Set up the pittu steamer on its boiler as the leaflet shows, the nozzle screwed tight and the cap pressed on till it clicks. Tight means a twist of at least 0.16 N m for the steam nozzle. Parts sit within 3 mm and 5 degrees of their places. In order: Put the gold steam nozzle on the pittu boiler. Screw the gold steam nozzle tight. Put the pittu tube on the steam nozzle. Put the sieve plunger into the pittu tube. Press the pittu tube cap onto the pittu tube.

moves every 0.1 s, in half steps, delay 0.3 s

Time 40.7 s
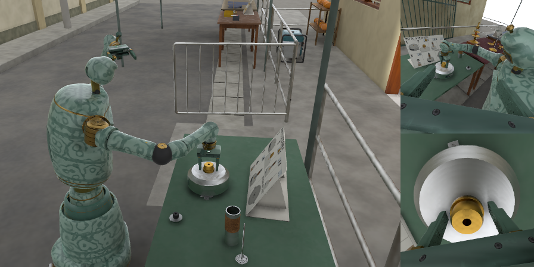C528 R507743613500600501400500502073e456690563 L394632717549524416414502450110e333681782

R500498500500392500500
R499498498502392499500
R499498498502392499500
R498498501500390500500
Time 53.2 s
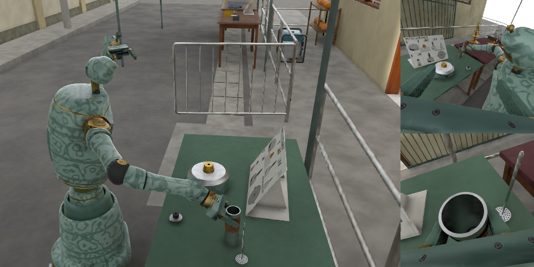C528 R534736513582553480476501403057e421685520 L394632717549524416414502450110e333681782

R483444582500480500500
R481450596502478499500
R481458601502478499500
R480464602500478500500
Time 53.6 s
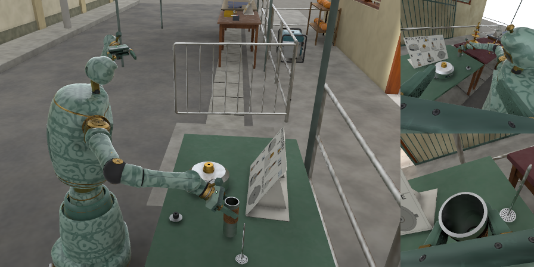C528 R533728521583554487484501401057e417682519 L394632717549524416414502450110e333681782

R479466604500478500500
R479468604500476500500
R478470607500476500500
R478472607500478500500e519492506
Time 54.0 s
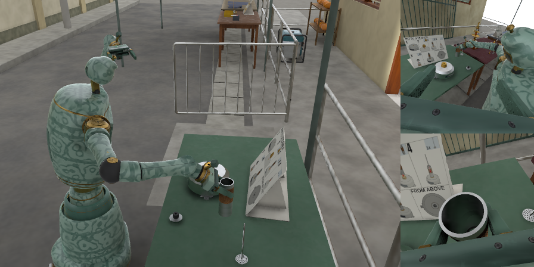C528 R529719542584554500499501400057e415681517 L394632717549524416414502450110e333681782

R478472607500478500500
R477470605500478500500
R475474606500478500500
R477472605502478499500
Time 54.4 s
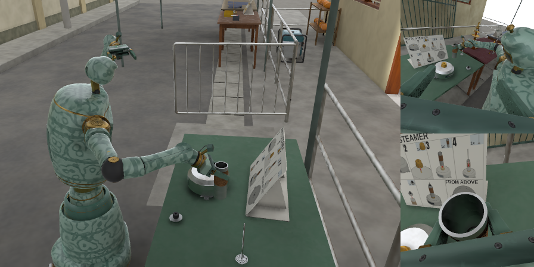C528 R524713564583554514516501401057e417680519 L394632717549524416414502450110e333680782

R476472604502478499500
R474472605500476500500e539488527
R475474602500478500500
R476476599500480500500
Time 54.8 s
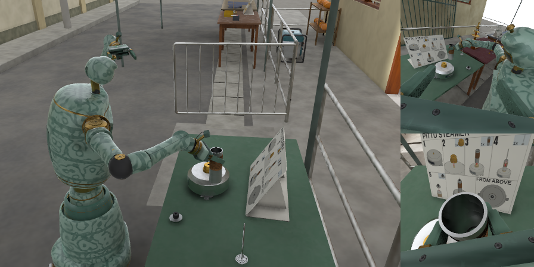C528 R519707587580554527531501405057e424679522 L394632717549524416414502450110e334681782

R478486582500482500500
R484500554500486500500
R491506530
R497504511
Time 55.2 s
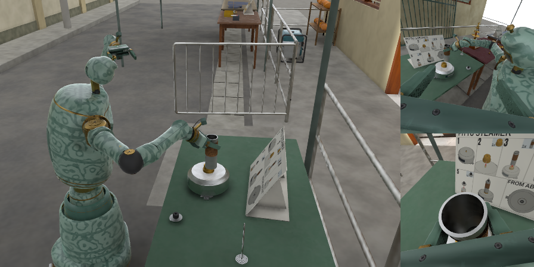C528 R514702609575554539546501411057e432677528 L394632717549524416414502450110e333681782

R498500501500498500500
R497498499
hold
R499506498
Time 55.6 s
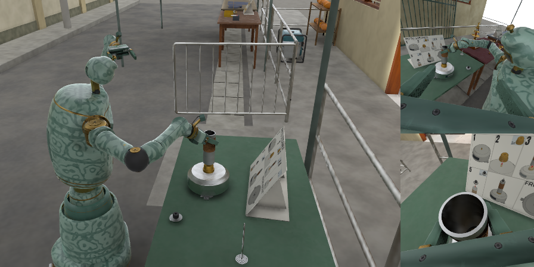C528 R513703616572554543551501414057e436678531 L394632717549524416414502450110e334681782

R499518498502500499500
R497526499
R497528499
R500526500
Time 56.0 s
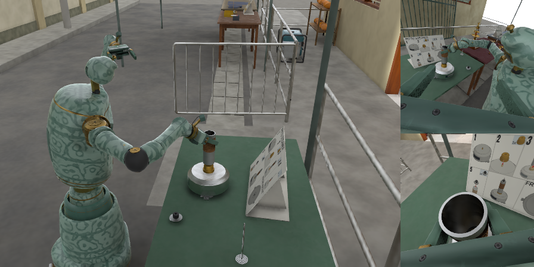C528 R512703616572554544552501415057e435678531 L394632717549524416414502450110e333681782

R500526500
R498518501
R497510499
hold
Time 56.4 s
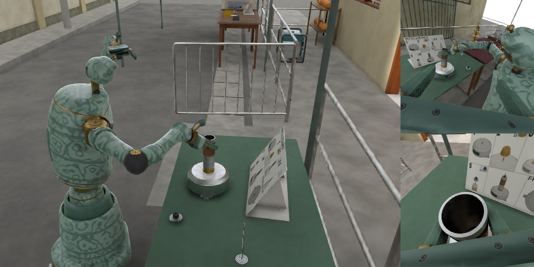C528 R512709616572553544552501415057e435680531 L394632717549524416414502450110e334681782

hold
hold
R499500498501500502534
hold
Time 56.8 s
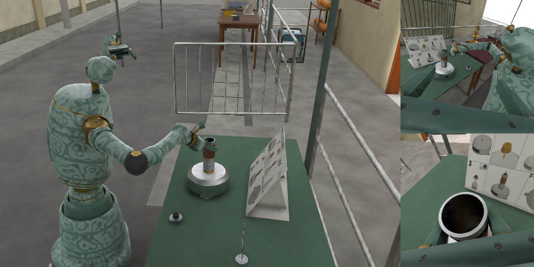C528 R512712617572553545552501415057e435681531 L394632717549524416414502450110e333681782

hold
R498498501
hold
hold
hold
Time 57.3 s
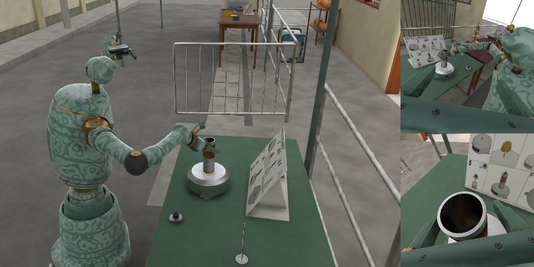C528 R512712616572554545552502415091e435681530 L394632717549524416414502450110e334681782

R485484490500504500500
R467468481500510500500
R448456467501516497500
R437454450501520497500
R442464426500522500500
R458480409500522500500
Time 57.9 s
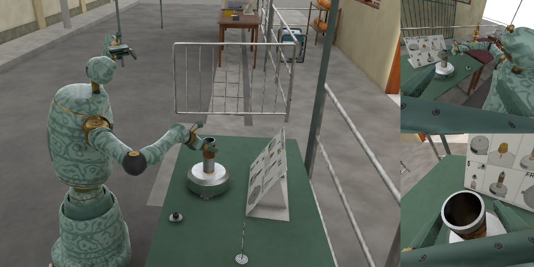C528 R509709614573554542549502413091e433680529 L394632717549524416414502450110e334681782

R478494396500522500500
R495504389500522500469
R509510386500522500500
R517512389500522500500
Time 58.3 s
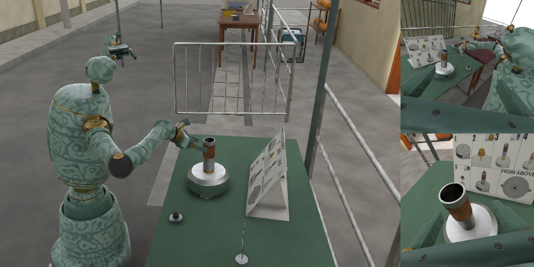C528 R498701600579552531535501407091e420678520 L394632717549524416414502450110e334681782

R522512388500524500500e451506485
R526512391500524500500e461508487
R529512394499522498500e471506493
R532510390499522498500
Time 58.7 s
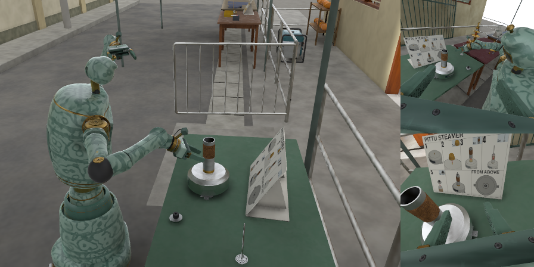C528 R499703577584552518520502402060e404678513 L394632717549524416414502450110e334681782

R533514392498522501500
R535514395498522501500
R536514394499524498500
R536512394499524498500
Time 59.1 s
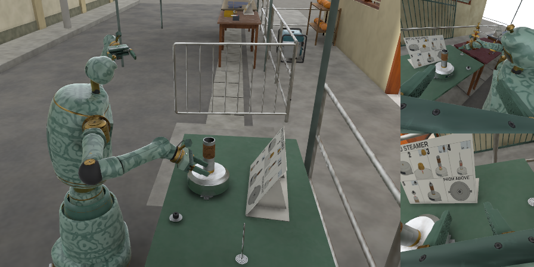C528 R505705553586551504504502400060e397679512 L393632717549524416414502450110e334681782

R538514398499522498500
R541514399499522498500
R542514396499522498500
R543514398499522498500
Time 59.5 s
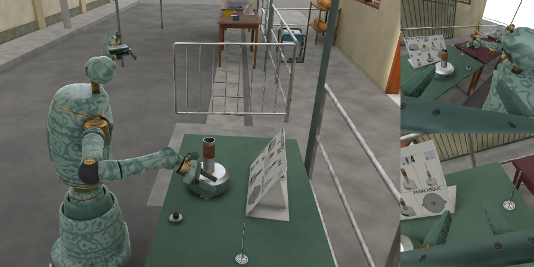C528 R512709531585551490487501401060e398679512 L394632717549524416414502450110e334681782

R541514408499522498500
R541516415499522498500
R533512435500516500500
R525510457500510500500
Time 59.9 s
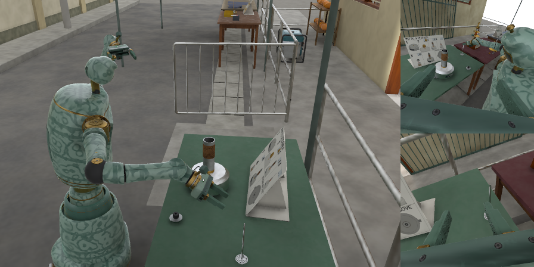C528 R521712509583551477472501404060e404679513 L394632717549524416414502450110e334681782

R514504479497506499500
hold
hold
hold
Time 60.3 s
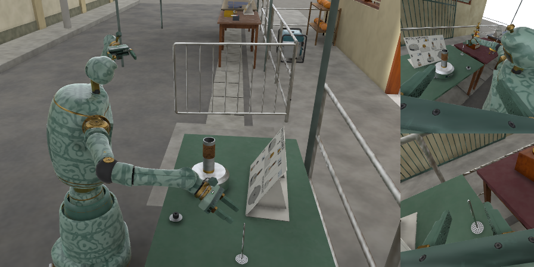C528 R528715494580551467461502408060e413680516 L394632717549524416414502450110e334681782

hold
hold
R513514495502500499500
R527528490502500499471
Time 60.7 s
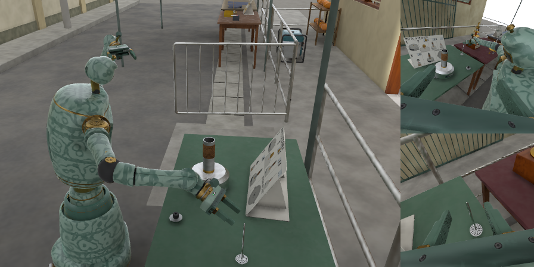C528 R529715493579550466460501408060e414680517 L394632717549524416414502450110e334681782

R534534487
R535532486
R530528488e545506524
R524524489
R514510492
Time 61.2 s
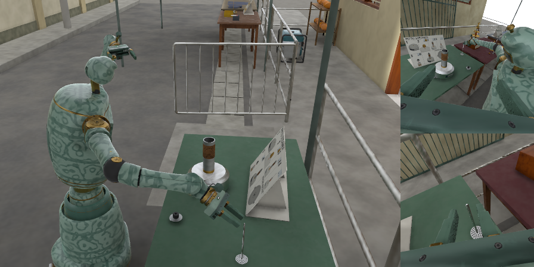C528 R534720492580550466460502408031e419681520 L394632717549524416414502450110e334681782

hold
hold
hold
R498500501500500500470
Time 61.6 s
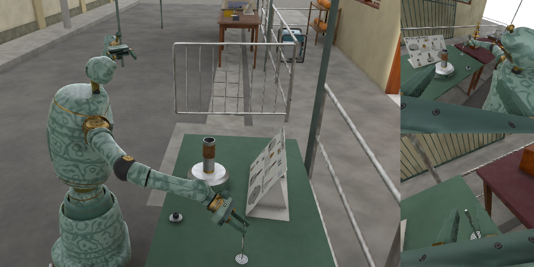C528 R539725489580550466460502408031e426683524 L394632717549524416414502450110e334681782

hold
hold
hold
R500494500
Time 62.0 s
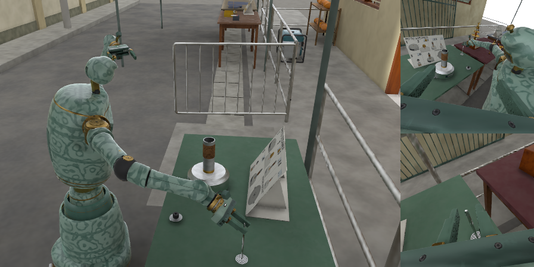C528 R539725490580550466460502408017e426683524 L394632717549524416414502450110e333681782

R498478510500496500500
R496458522500492500500
R493438542500488500500
R491426559500484500500
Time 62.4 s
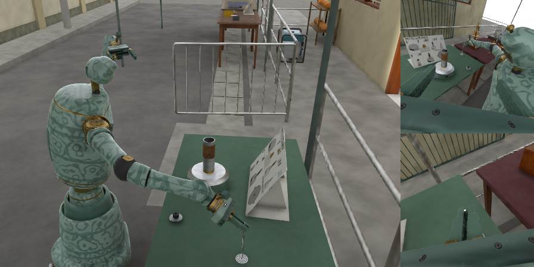C528 R539725490580550466460502408005e426683524 L394632717549524416414502450110e334681782

R490424574500482500500
R488428584502482499500
R486432589500482500500
R485436590500482500500
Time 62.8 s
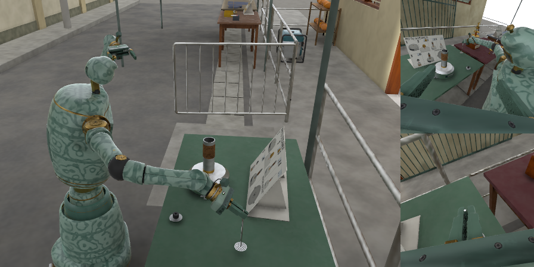C528 R538714498582550472467501405005e421680521 L394632717549524416414502450110e334681782

R486440592500482500500
R484440593500482500500
R483444595500482500500
R481446596502482499500
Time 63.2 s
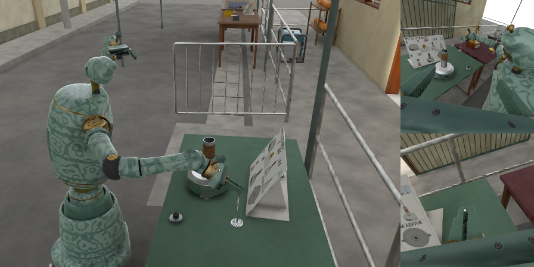C528 R535699516585550483480501402005e417678518 L394632717549524416414502450110e333681782

R479446597502482499500
R479446597500482500500
R479448600500482500500
R479450600500482500500e522480511
